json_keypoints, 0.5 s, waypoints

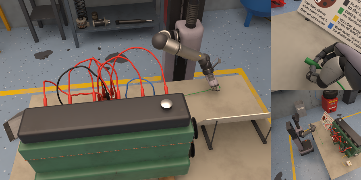R 421 90 29, 0 36 -93, 100 0 0, 2, tips 15 28 90, 16 47 92, 5 37 56, -8 35 49. Base. Camera 1388 -459 1102, -69 4 -72, 10 99 -4
{"arm": {"points": [420.3, 46.3, 140.9, 409.5, 90.1, 29.2, 431.6, 90.0, 29.2], "thumb": [14.8, 27.6, 90.0], "index": [15.7, 47.4, 91.6], "middle": [5.5, 37.1, 55.9], "ring": [-8.3, 34.9, 49.4]}, "base": [0.0, 0.0, 0.000]}

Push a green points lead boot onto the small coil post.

{"arm": {"points": [441.2, 10.5, 262.3, 440.7, 51.9, 149.3, 460.0, 56.1, 152.5], "thumb": [15.8, 34.3, 87.6], "index": [16.8, 40.5, 88.7], "middle": [5.5, 37.5, 53.0], "ring": [-8.4, 36.7, 47.2]}, "base": [0.1, 0.0, 0.000]}
